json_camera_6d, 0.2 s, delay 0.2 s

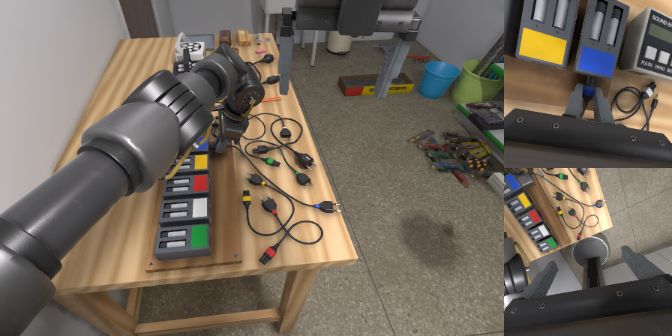R 102 -105 351, 0 68 73, 100 5 -5, 110. L -91 -65 785, -36 57 74, -11 -81 57, 19. Camera 573, 0 -68 -73
{"right": {"position": [0.102, -0.105, 0.351], "rotation": [0.074, -0.732, 0.677, 0.997, 0.054, -0.050], "gripper": 0.110}, "left": {"position": [-0.091, -0.065, 0.785], "rotation": [-0.924, -0.124, -0.360, -0.113, -0.814, 0.570], "gripper": 0.019}}

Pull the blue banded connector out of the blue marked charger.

{"right": {"position": [0.104, -0.105, 0.351], "rotation": [0.074, -0.732, 0.678, 0.997, 0.056, -0.048], "gripper": 0.110}, "left": {"position": [-0.077, -0.066, 0.785], "rotation": [-0.928, -0.119, -0.354, -0.112, -0.815, 0.569], "gripper": 0.000}}
